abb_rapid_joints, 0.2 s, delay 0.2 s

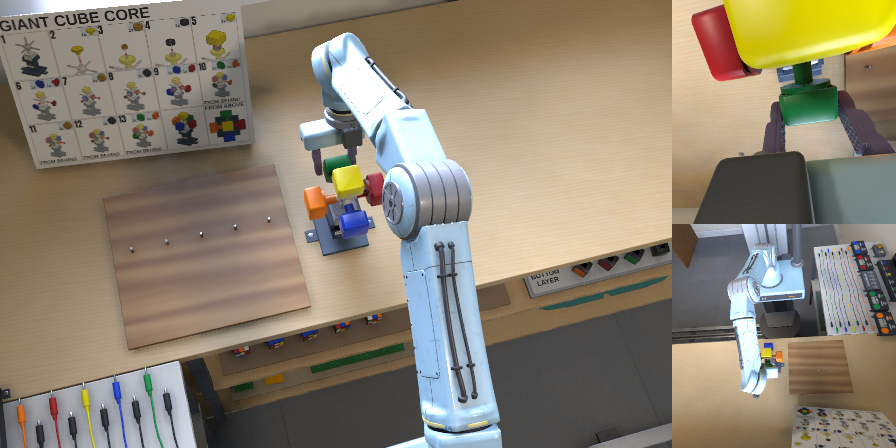R joints 9 65 15 54 -47 106 152, 663 -32 153, -42 0 -91, 1 100 -1, 49. Torso joints 553. Base. Camera 82 234 1336, 36 -16 -92, -28 -96 6
MoveAbsJ [8.8,64.8,15.1,54.3,-46.9,105.8,151.8], vmax, fine, tool0;
g_MoveTo 49.4;
Set_torso [553.0];
Set_base [0.0,0.0,0.0];

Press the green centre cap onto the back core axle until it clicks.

MoveAbsJ [8.2,65.5,14.2,50.5,-48.3,110.0,148.6], vmax, fine, tool0;
Set_base [0.0,-0.1,0.0];
